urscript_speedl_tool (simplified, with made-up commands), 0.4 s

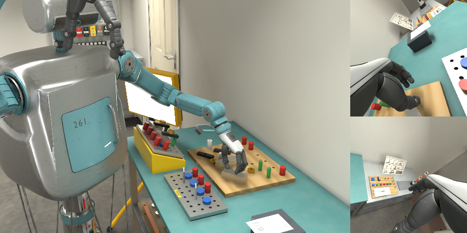R -142 106 597, 0 100 0, 84 0 -54, 96, tips 15 -12 123, 21 106 124, 4 106 125. L 205 669 1158, 2 100 -2, -70 3 72, 31, tips 15 -24 124, 24 -70 125, 7 -70 125. Base. Camera 767, -1 37 93, 100 2 0

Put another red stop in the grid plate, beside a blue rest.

right: speedl(in_tool([0.000, 0.000, 0.000, 0.00, 0.00, 0.00]), a=5)
right: rq_move(0)
right: set_thumb([0.000, 0.000, 0.000])
right: set_index([0.000, 0.000, 0.000])
right: set_middle([0.000, 0.000, 0.000])
left: speedl(in_tool([-0.163, -0.079, -0.006, -0.03, -0.01, -0.68]), a=5)
left: rq_move(173)
left: set_thumb([0.000, 0.000, 0.000])
left: set_index([0.000, 0.000, 0.000])
left: set_middle([0.000, 0.000, 0.000])
set_base([0.000, 0.000, 0.000])
